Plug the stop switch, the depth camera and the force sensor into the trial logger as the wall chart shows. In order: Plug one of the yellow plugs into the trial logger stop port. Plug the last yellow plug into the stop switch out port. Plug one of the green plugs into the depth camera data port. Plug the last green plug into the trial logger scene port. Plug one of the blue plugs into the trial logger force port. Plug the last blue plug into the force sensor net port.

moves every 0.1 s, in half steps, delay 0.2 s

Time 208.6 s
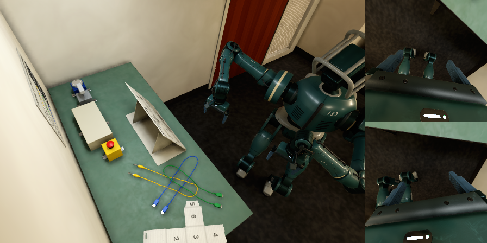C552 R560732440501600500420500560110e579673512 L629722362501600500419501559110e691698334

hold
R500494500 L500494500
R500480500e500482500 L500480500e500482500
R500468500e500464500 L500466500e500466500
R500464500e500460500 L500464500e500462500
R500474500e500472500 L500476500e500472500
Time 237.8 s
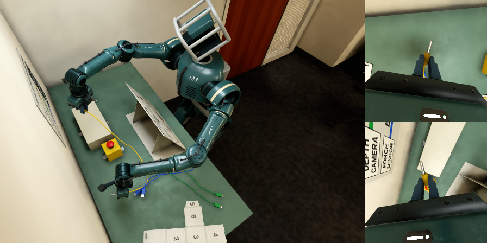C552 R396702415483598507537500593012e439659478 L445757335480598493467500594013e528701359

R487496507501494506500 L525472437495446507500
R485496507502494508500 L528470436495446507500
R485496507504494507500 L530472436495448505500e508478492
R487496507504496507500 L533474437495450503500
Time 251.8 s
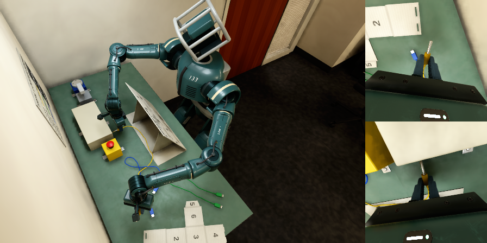C552 R425765435500600500444500583012e423681505 L472748315497599486402500519013e542693352

R490500494
R490500494
R490498492
R490498492
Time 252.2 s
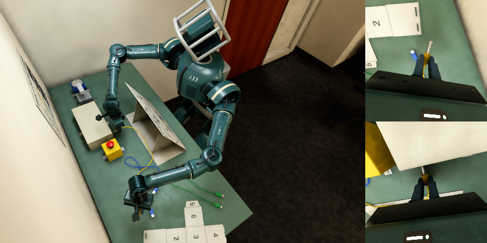C552 R424765434500600500444500583012e423682504 L472748315497599486402500519013e542693352

R490498494
R490496494
R490496494
R490498492
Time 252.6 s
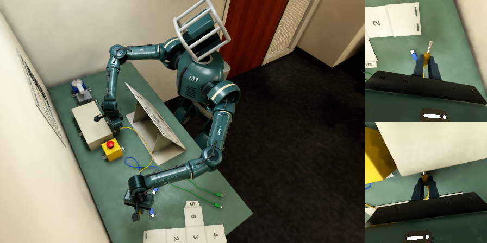C552 R422766433501600501444500583012e423682503 L472748315497599486402500519013e542693352

R490498494
R492498494
R490498492
R488498492
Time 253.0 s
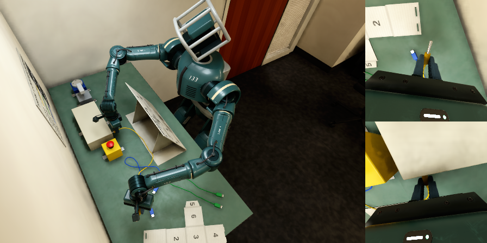C552 R420765432501600501444500583012e423683502 L472748315497599486402500519013e542693352

R488498491
R486498491
R486498491
R486498491
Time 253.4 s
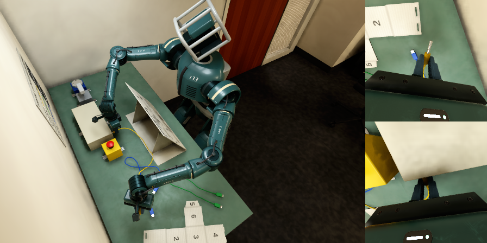C552 R420765432501600501444500583012e424683501 L472748315497599486402500519013e542693352

R486498491
R488498491
R488498491
R486498491
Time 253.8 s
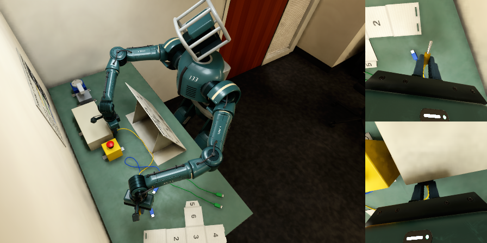C552 R418765431501600501444500583012e424684500 L472748315497599486402500519013e542693352

R483498488
R480498486
R498500498498500500500
R498500498497500503500
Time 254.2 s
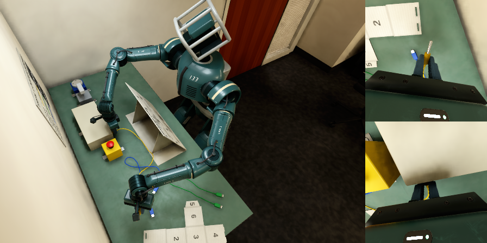C552 R418765430501600502444499583012e424684499 L472747315497599486402500519013e542693352

hold
hold
hold
hold
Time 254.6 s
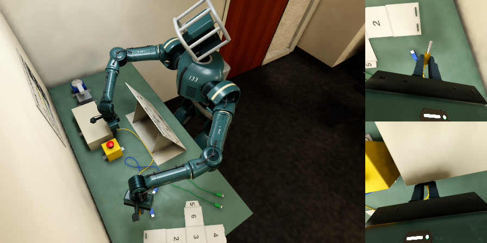C552 R418765430501600501444500583012e424684500 L472748315497599486402500519013e542693352

R500498498497500503500
R502498500
R502496502
hold
hold
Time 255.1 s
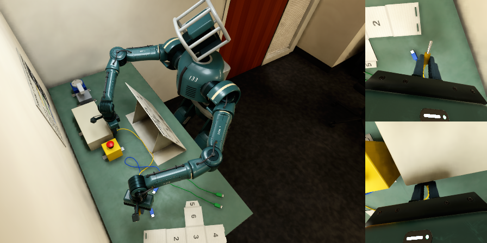C552 R418766430500600500444500583012e424684501 L472748315497599486402500519013e542693352

R500498500500500500500
hold
hold
hold
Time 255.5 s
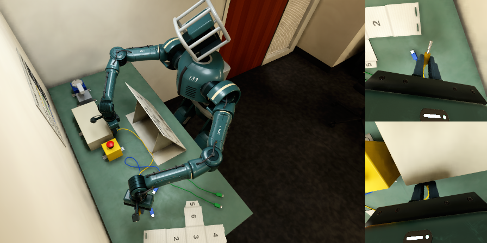C552 R418766430501600500444500583012e424684501 L472748315497599486402500519013e542693352

R500500500
hold
hold
hold
R500500500500500500519
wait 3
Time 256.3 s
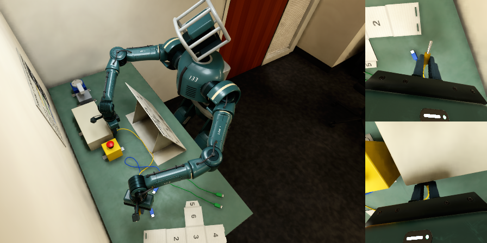C552 R418766430501600500444500583018e424684501 L472748315497599486402500519013e542693352

hold
R500484502 L509504502500494500500
R501460504498498502500 L520512508502482500500
R498434509498484502500 L534520513504468499500
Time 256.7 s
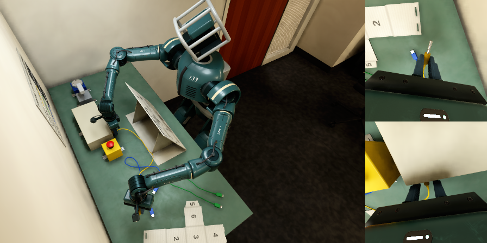C552 R418766430501600500444500583031e424684501 L472748315497599486402500519013e542693352

R490416519500464500505 L541524517506456501500
R485410526502452500500e498458535 L543524517506448501500
R484414528500446500503e500456535 L543524517506444501500
R482420527500444500500 L543526517507442503500
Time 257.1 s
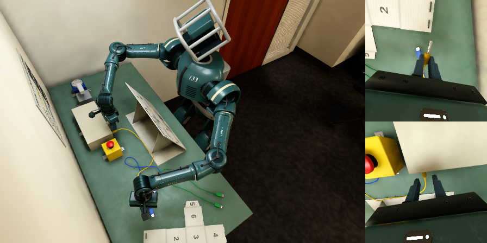C552 R417753433500600500433500574036e423678505 L478752317500599488400500497013e548695351

R482424529500444500503 L541526517507440503500
R484426528502444502500 L539524516507440503500
R482424529500444502500 L539524518507440503500
R483426526500446500500 L541528517507444505500e543502498
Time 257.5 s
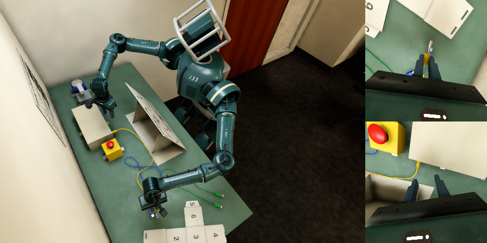C552 R413735439500600499409500541042e423670513 L487757321503600493411500455013e556698350

R484426528502448500504 L539530516505446505500
R483428526502452500500e508472519 L534532513503452505500
R485434524500460500500e508474517 L527534510503458503500
R488446521500470502500e505482513 L518532508502472502500
